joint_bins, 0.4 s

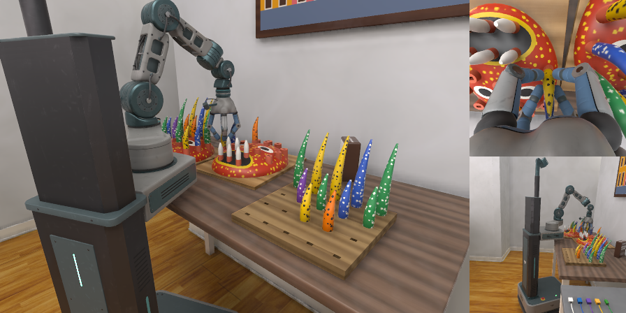R joints -39 70 14 119 -1 48 -56, 472 -62 916, -1 2 -100, 90 43 0, 29, tips 0 -23 156, 25 0 157, 0 25 157, -22 0 156. Torso joints 588. Base. Camera -567 -506 1203, 88 34 -32, 35 -94 -3

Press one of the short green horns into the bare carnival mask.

134 122 97 108 129 175 127 54 128 128 129 126 128 129 128 126 128 128 128 128 128 128 128 128
